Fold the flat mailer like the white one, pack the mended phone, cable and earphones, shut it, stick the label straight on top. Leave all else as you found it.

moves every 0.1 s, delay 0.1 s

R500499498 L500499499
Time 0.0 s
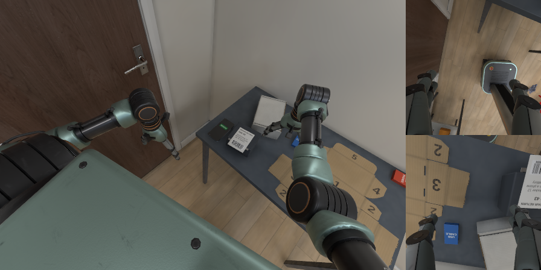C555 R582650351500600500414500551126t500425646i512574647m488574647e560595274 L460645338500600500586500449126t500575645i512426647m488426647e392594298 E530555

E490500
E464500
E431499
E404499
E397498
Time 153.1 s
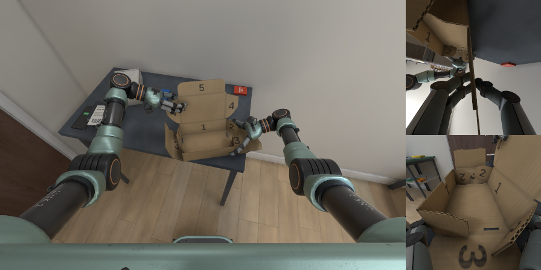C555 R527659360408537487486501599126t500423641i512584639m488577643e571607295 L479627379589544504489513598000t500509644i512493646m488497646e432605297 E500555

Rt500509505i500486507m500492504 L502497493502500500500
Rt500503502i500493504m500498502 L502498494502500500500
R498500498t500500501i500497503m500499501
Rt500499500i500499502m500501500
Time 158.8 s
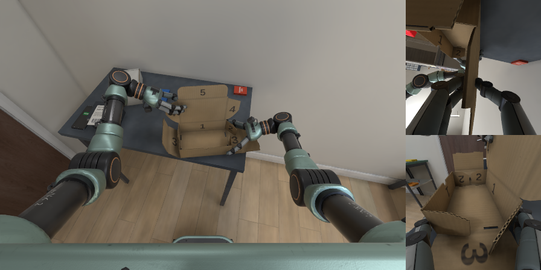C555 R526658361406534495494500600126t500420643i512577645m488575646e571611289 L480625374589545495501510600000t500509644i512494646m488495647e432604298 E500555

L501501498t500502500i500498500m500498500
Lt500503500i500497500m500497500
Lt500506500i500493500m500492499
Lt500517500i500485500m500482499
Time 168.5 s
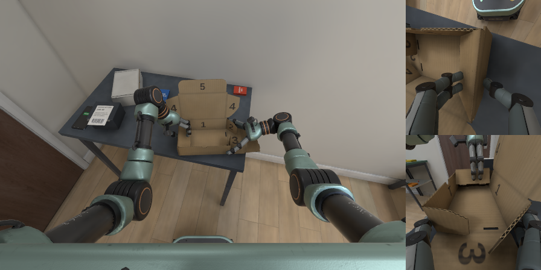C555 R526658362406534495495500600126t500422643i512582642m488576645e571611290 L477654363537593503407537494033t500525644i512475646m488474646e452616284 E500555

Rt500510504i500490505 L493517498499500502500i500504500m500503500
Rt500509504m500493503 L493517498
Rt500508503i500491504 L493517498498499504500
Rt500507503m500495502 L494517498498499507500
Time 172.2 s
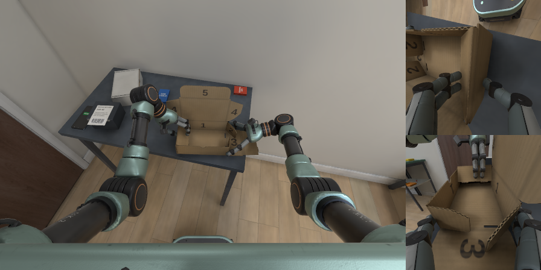C555 R526658359406535497497500600126t500423645i512577645m488574647e572614285 L476654364542591500409542499035t500524645i512472645m488472646e449615285 E500555

Rt500506502i500498501m500493502 Lt500498500i500498501m500498500
Rt500507502i500497501 Lt500498500i500497501m500498501
Lt500498500m500498501
R497499498t500506503i500498501m500495502 Lt500498499
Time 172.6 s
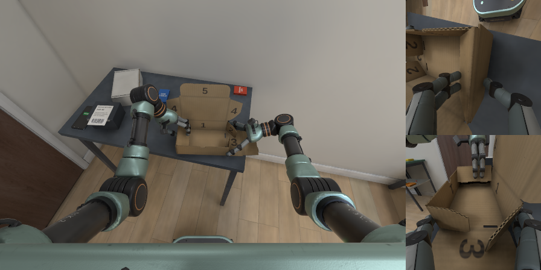C555 R526658359406535497497500600126t500423644i512578645m488573646e572615285 L476654364542591500409542499039t500526645i512470646m488470646e449615285 E500555

Li500499500
Rm500496502 Lt500497499
Rt500505502 Lm500499500
Rt500506502m500494502
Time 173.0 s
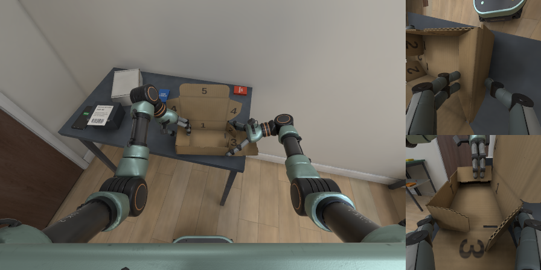C555 R526658359406535497497500600126t500423645i512578645m488574646e572615284 L476654364542591500409542499042t500528646i512469647m488469647e449615285 E500555

Rt500507502i500497501m500492502 L501499500500501499500t500491498i500504499m500503499
Rt500508503m500492503 L500499502500503499500t500481494i500512498m500511498
L499500503500504501500t500482495i500510498m500510498
Rt500506503i500498501m500494503 L499501502500503503500
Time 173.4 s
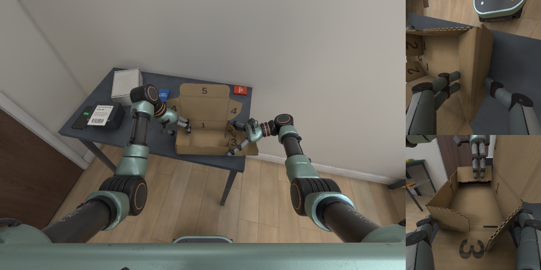C555 R526658359406535497497500600126t500423644i512578645m488573646e572615285 L476654364543590499410543501038t500526645i512471646m488470646e449615286 E500555

L501503500500501504500t500487497i500507499m500507499
Rt500507502m500491503 L501503500501500504500t500488497i500507499m500507499
Rt500510504i500494503m500488504 L501504499501500503500t500488497i500507499m500507499
L501504499500500502500t500487496i500507499m500507499
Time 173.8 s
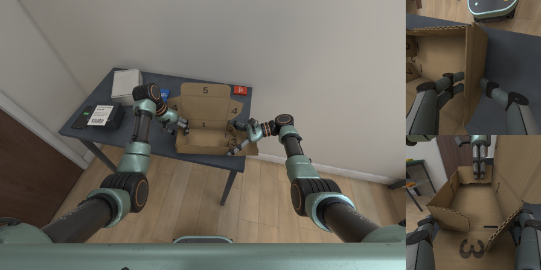C555 R526658359406535498498500600126t500424645i512578644m488574646e572615284 L475655365537593499407537503023t500518644i512478645m488478645e450613287 E500555

Ri500495502 L501503499500500501500t500486495i500507498m500507498
Rt500509503i500496501m500490503 L502501499t500489496i500505499m500505499
Rt500508503i500497501 Lt500493498i500501500m500502500
Ri500498501 Lt500496500i500499501m500499501
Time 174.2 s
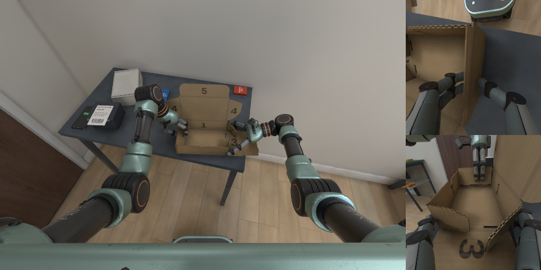C555 R526658359406535498498500600126t500423645i512577645m488573647e572615284 L475657365534594499406535502018t500515644i512481645m488480645e451614287 E500555

Rt500509503i500497501m500489503 L502499499t500497500i500498501m500498501
Rm500489504 Lt500498500i500497501
Ri500497501m500490504 Lt500498499m500498500
Ri500498501 Lt500499499i500498500
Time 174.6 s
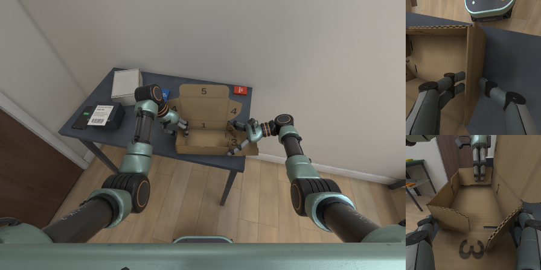C555 R526658359406535498498500600126t500424645i512577645m488573646e572615284 L475656365535594499406535503022t500517645i512478646m488478646e451614287 E500555

hold
Rm500488504
Lt500498500
Lt500497500i500501500
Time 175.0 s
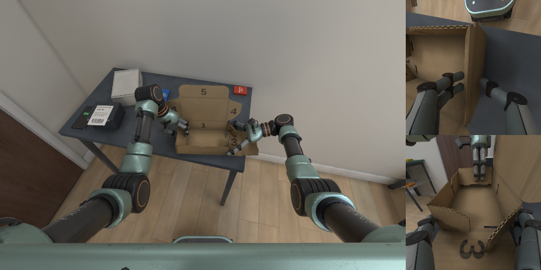C555 R526658359406535498498500600126t500424645i512577645m488574647e572615284 L475656365535594499406535503025t500519645i512476646m488476646e451614287 E500555

L500501499t500489496i500508498m500507498
L499503499t500479490i500516495m500515495
Rm500489503 L498506499t500473486i500520493m500520493
L498507499
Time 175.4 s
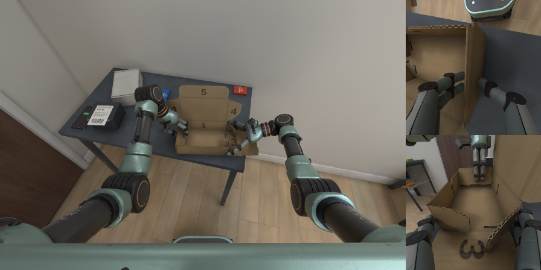C555 R526658359406535498498500600126t500424645i512577645m488574647e572615284 L474657365535594499406535502018t500515644i512480645m488480645e450614287 E500555

Rt500507503m500491503 L498506499t500478489i500518494m500518494
L499506499t500480490i500518494m500518494
Rt500506502m500492503 L499505499500500501500t500481490i500518493m500519493
R497500499t500507502m500491503 L500506499500500503500
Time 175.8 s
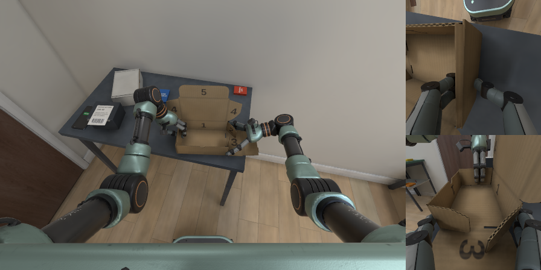C555 R526658360406535498498500600126t500424645i512577645m488574646e572615285 L473659365535594499406535503007t500508641i512484645m488483644e449614287 E500555

Rm500490504 L501506499500500505500
Rm500491503 L501506498500500507500
Rt500506502i500499501m500492503
Rm500493503 L501506499
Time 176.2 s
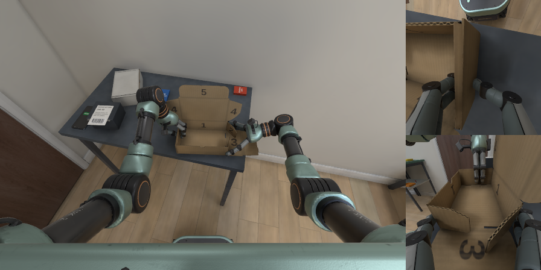C555 R526658360406535498498500600126t500424645i512577645m488574646e572615285 L473659366529596500404529503003t500506640i512486644m488485644e452614287 E500555

Rt500505502m500494502
Rt500504502m500495502
R499500500500500500500m500495502 Lt500484492
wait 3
R500500500
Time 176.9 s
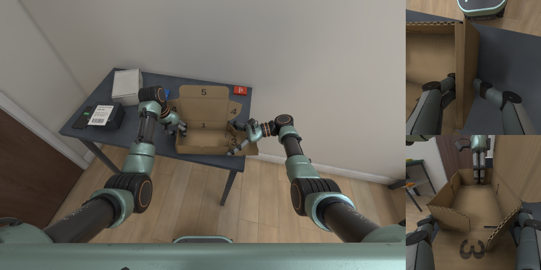C555 R526658360406535498498500600126t500424645i512578645m488574646e572615285 L473659366527596500404527503003t500506641i512486644m488486644e452613287 E500555

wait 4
Rt500502501i500499500m500498501 Lt500485492m500517492
Rt500501500i500499500m500499500
Rt500499499i500502499m500501499
Rt500497499i500503499m500503499
Rt500497498i500504498m500503498
Rt500497499i500502499m500503499
Rt500499499i500499500
Ri500498501
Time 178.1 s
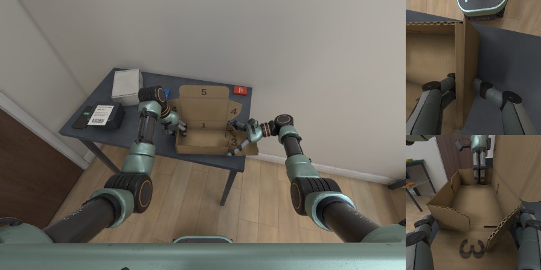C555 R526658360406535498498500600126t500419643i512581643m488578644e572615286 L473659366527596500404527503003t500506641i512486644m488486643e452613287 E500555

R504498499t500501500
R513496497500501499500
R521494495500503497500
R526494495500504497500i500499500m500499500
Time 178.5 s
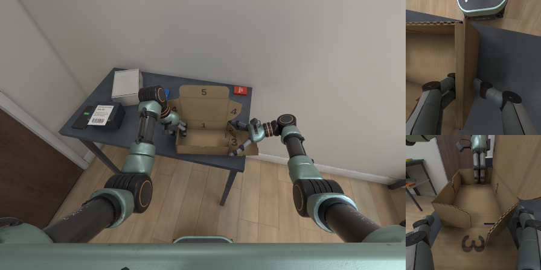C555 R530657359407536499499500600126t500420642i512579644m488579644e574615284 L473659366527596500404527503003t500506641i512486644m488486643e453613287 E500555

R527494496500504497500
R527495496500503497500
R521495497500502497500
R512497498
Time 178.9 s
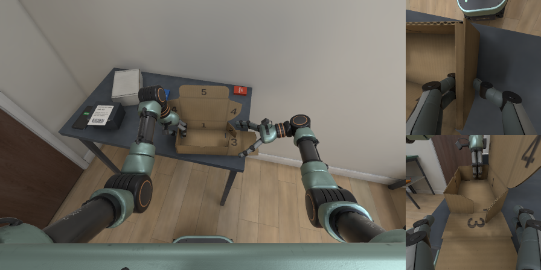C555 R541655358409540504504500600126t500420643i512578644m488578644e580617279 L473659366527596500404527503003t500506641i512486644m488486643e452613288 E500555

hold
Lt500486493i500514495m500518492
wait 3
R499500501
hold
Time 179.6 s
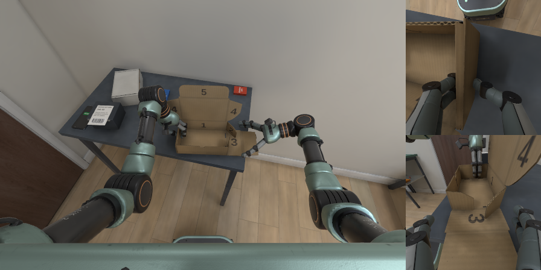C555 R542654357409541504504500600126t500420643i512578644m488578644e582617278 L473659366527596500404527503003t500506641i512486644m488486643e452613288 E500555

R499500501
hold
hold
R502495499t500507503i500494503m500493502
R504489498500498500500t500512503i500490503m500488502
